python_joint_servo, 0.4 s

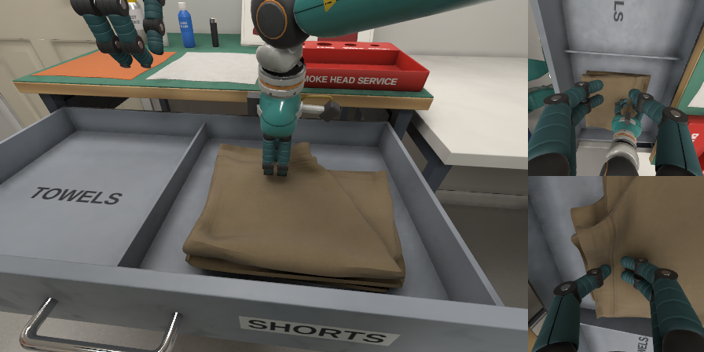R joints 85 19 -84 65 -109 68 68, 541 21 783, 20 2 -98, -98 0 -20, 12, tips 0 -15 145, 12 14 146, -12 14 146. L joints 85 57 -63 98 91 -95 -120, 478 174 979, -1 -1 -100, 100 1 -1, 35, tips 0 27 145, 12 -26 147, -12 -25 146. Torso joints 477. Base. Head 6 40. Camera 192 9 1040, 76 8 -64, 10 -99 0
right.servo_j([1.478, 0.333, -1.467, 1.140, -1.901, 1.183, 1.189])
right.gripper.move(0.012)
right.move_thumb(0.000, -0.015, 0.145)
right.move_index(0.012, 0.014, 0.146)
right.move_middle(-0.012, 0.014, 0.146)
left.servo_j([1.486, 0.987, -1.092, 1.714, 1.585, -1.656, -2.093])
left.gripper.move(0.035)
left.move_thumb(0.000, 0.027, 0.145)
left.move_index(0.012, -0.026, 0.147)
left.move_middle(-0.012, -0.025, 0.146)
torso.move(0.477)
base.move(0.000, 0.000, 0.000)
head.move(0.101, 0.701)

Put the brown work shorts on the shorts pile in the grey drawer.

right.servo_j([1.474, 0.342, -1.465, 1.129, -1.896, 1.176, 1.168])
right.gripper.move(0.013)
right.move_thumb(0.000, -0.015, 0.146)
right.move_index(0.012, 0.014, 0.147)
right.move_middle(-0.012, 0.015, 0.147)
